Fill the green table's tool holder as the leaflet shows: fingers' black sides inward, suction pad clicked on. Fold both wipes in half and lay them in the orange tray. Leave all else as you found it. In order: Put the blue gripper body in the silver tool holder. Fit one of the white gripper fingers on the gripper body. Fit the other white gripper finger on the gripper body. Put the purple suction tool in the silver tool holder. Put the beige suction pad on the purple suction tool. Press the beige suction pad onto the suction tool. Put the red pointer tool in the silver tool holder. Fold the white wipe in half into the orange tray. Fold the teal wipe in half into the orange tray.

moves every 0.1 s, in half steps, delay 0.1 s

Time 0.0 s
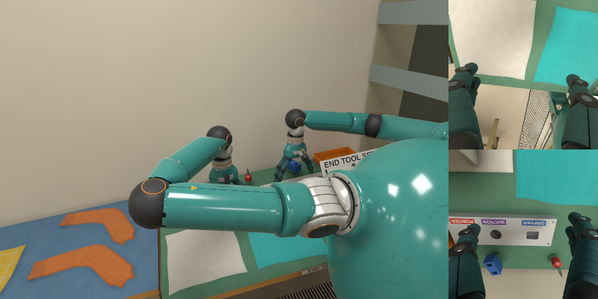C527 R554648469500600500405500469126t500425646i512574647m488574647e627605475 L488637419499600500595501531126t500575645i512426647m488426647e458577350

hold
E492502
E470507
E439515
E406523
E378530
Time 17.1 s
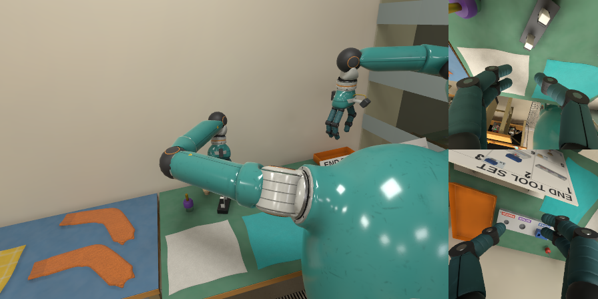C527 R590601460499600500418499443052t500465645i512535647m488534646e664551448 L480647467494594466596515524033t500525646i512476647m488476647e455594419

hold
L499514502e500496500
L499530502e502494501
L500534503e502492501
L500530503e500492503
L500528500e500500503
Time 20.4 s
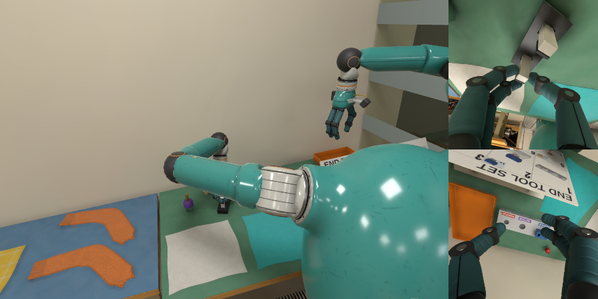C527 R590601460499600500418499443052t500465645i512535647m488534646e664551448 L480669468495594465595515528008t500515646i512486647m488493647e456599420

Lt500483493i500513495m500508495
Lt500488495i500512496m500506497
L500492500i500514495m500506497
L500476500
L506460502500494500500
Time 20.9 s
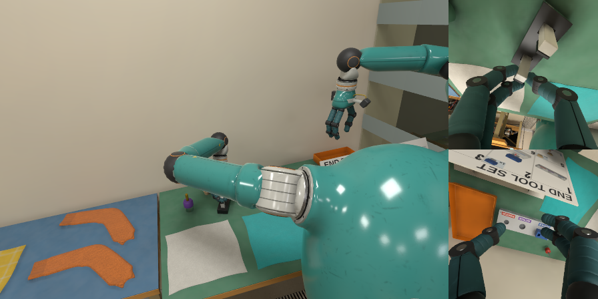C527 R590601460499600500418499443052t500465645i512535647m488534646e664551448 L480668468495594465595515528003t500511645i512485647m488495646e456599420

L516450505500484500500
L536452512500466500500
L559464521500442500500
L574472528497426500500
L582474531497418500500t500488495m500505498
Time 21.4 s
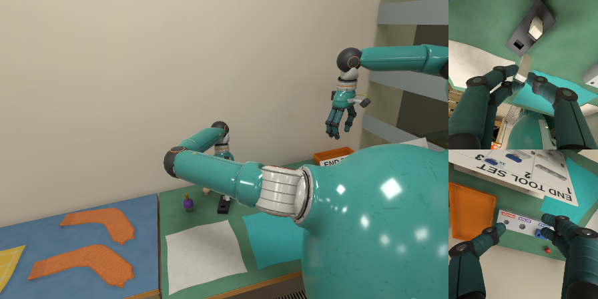C527 R590601460499600500418499443052t500465645i512535647m488534646e664551448 L487657471504594466585515551003t500511645i512486647m488495645e457596422

L583474529500416500500t500489495m500504498
L584474528500416500500t500488495i500515494m500505498
L584474528500416500500
L584474528500418500500t500489495m500504498e505486506
L584474528498418499500
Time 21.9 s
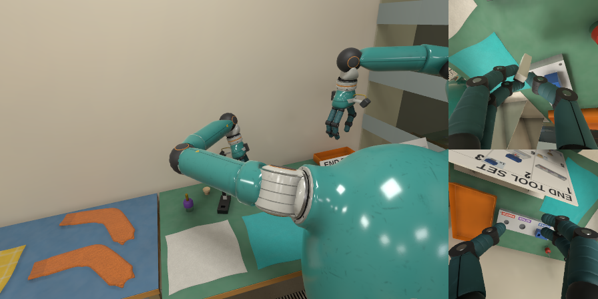C527 R590601460499600500418499443052t500465645i512535647m488534646e664551448 L510650479526594478525515596003t500511645i512485647m488495645e460595426

L584474528498416499500
L578476526500422500500
L571478522500428500500
L555490516500444500500
L534510511500464500500
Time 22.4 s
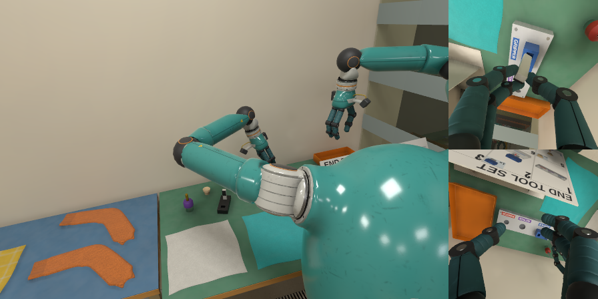C527 R590601460499600500418499443052t500465645i512535647m488534646e664551448 L532644487534594502455514588003t500511645i512486647m488495645e463592430

L518522506500482500500
L506528502498492499500
L502520501
L500510500m500503499
hold
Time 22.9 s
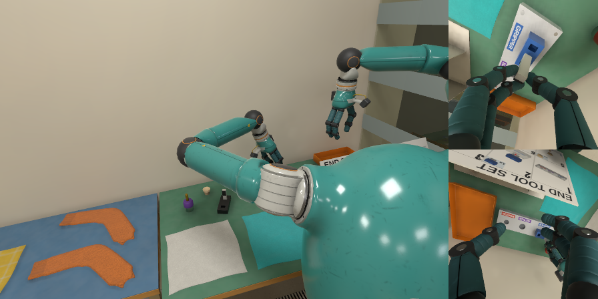C527 R590601460499600500418499443052t500465645i512535647m488534646e664551448 L537648488534594507440515579003t500511645i512486647m488495645e465594432

L498500499
hold
L496502502499500502500
L491506506494500505500
L488506506491500506500
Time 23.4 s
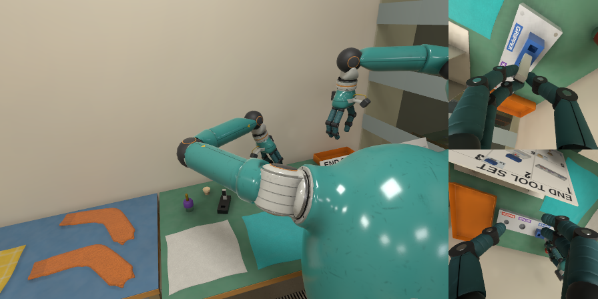C527 R590601460499600500418499443052t500465645i512535647m488534646e664551448 L537649488533594507440515579003t500511645i512485647m488495646e465594432

L489506504491498506500
L493504502494498505500
hold
L497500500
hold
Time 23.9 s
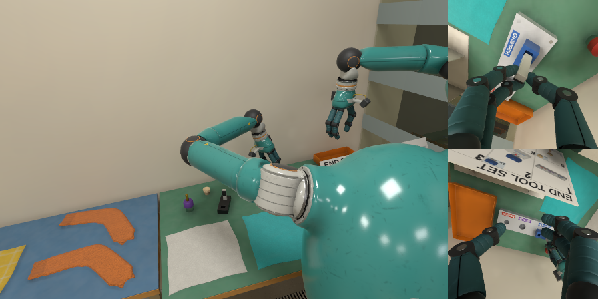C527 R590601460499600500418499443052t500465645i512535647m488534646e664551448 L535650489529596501439517577003t500511645i512485647m488495646e468594434

hold
hold
L502502501498500499500
L503506500
L503508500
L500508500
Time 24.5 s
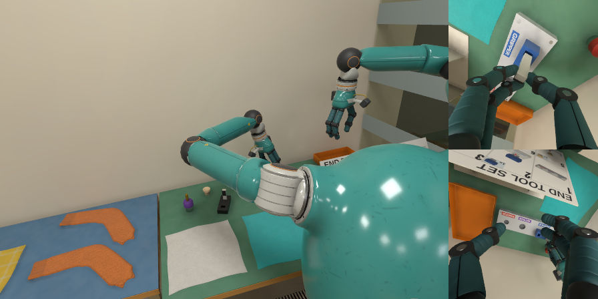C527 R590601460499600500418499443052t500465645i512535647m488534646e664551448 L535651490529596501439518577003t500511645i512485647m488495646e468594434

L499508502
L500510500
L500512500
L500514500
L500514500i500516493m500503499
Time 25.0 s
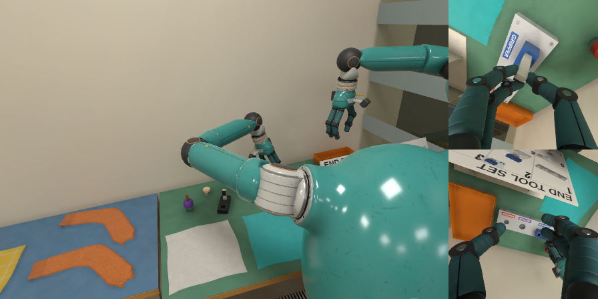C527 R590601460499600500418499443052t500465645i512535647m488534646e664551448 L535653489529596501439518577003t500511645i512485647m488495646e468595434

L500514500
L500514500
L500514500
hold
Li500517493
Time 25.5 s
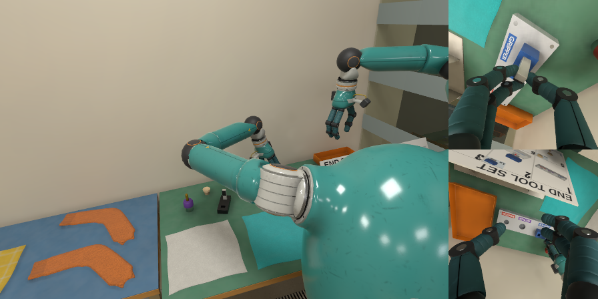C527 R590601460499600500418499443052t500465645i512535647m488534646e664551448 L535657490530596501439518577003t500511645i512486647m488495646e468597434

Lt500488494i500518492m500504498
Lt500486494i500519492m500506498
L500504500t500489495i500515494m500505498
Lt500496499i500505499m500501500
Lt500501500i500499500m500499500
Lt500502500i500498500m500497500
Lt500504500i500497500m500496500
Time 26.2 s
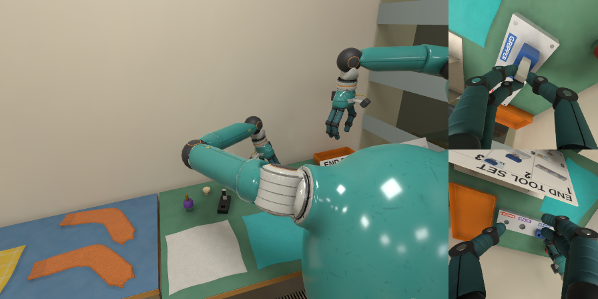C527 R590601460499600500418499443052t500465645i512535647m488534646e664551448 L535657490530596501439518577005t500512645i512484648m488494646e468597434

Lt500504500i500496500m500495500
Lt500512500i500489499m500484500
Lt500511500i500492499m500485501
Li500496499
hold
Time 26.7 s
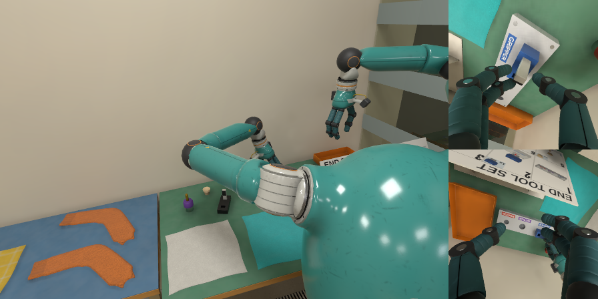C527 R590601460499600500418499443052t500465645i512535647m488534646e664551448 L535657489529596501439518577029t500524645i512475647m488479646e468597434

Li500501500
hold
L500496500m500499500
L500480500
L496464499500498500500
L482456497500490500500
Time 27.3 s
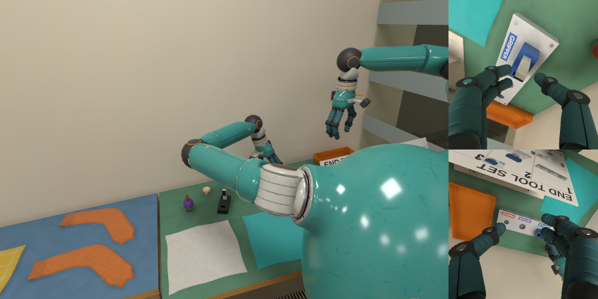C527 R590601460499600500418499443052t500465645i512535647m488534646e664551448 L535656490529596501439518577032t500525645i512475647m488476647e468597434

L465458494499478502500
L433476490499458504500
L404498486500440507500
L389508485498430509500
L386508485498428509500
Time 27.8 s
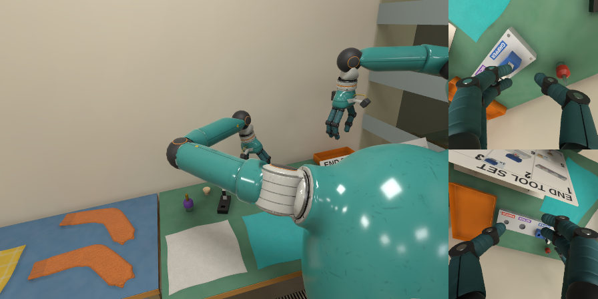C527 R590601460499600500418499443052t500465645i512535647m488534646e664551448 L518648487524597511415515550033t500525645i512475647m488476647e459590425

L389508485497430508500
L391510486494430508500
L400508488495436506500e479476457
L414508488495446506500
L439514492496462505500
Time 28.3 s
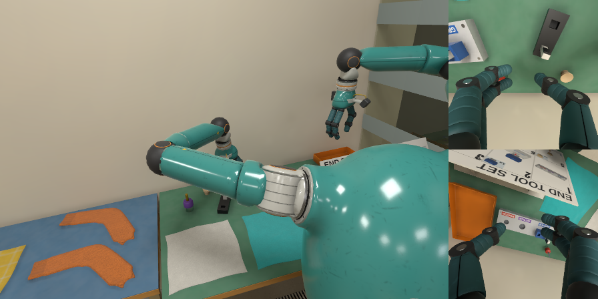C527 R590601460499600500418499443052t500465645i512535647m488534646e664551448 L489650484508598518401510490033t500525645i512475647m488476647e450584409

L464524495498476503500
L481532499499488502500
L494530501
L500518500
hold
